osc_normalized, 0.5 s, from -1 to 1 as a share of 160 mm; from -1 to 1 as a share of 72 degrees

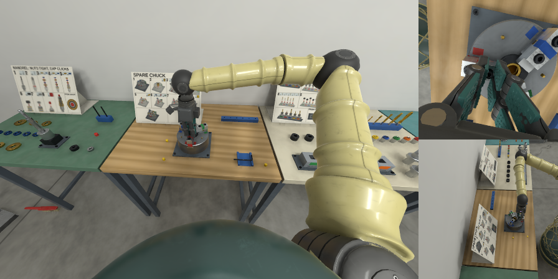R 624 -61 989, 0 0 -100, 91 -42 0, 11. Base. Head -15 45. Camera 128 -21 1426, 68 -18 -71, -26 -97 0

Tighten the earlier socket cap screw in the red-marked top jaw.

[-0.001, 0.003, 0.004, -0.003, -0.004, 0.272, 1.00, 0.000, 0.000, 0.000, 0.000, 0.000]
